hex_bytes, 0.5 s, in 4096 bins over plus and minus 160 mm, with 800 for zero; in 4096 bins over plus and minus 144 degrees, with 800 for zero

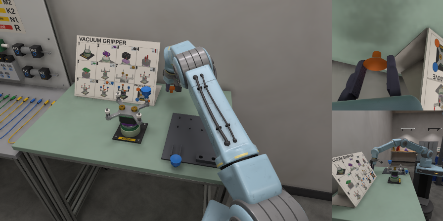R 20 579 896, -11 98 18, -83 1 -55, 38. Base. Camera 651, 1 62 78, 100 -2 0

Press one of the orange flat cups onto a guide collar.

7FD80E7B18008008009C6800800800
